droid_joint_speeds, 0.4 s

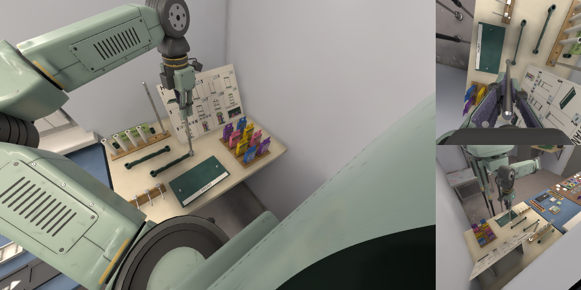R joints -35 116 72 105 60 101 -1, 613 -170 284, -1 4 -100, 97 25 0, 9. Torso joints 619. Base. Camera 219 -42 593, 53 -35 -77, -56 -83 0

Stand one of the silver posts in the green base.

[0.09, -0.04, -0.12, 0.15, -0.05, 0.01, -1.00, 1.00, -0.004, 0.000, 0.000, 0.000]
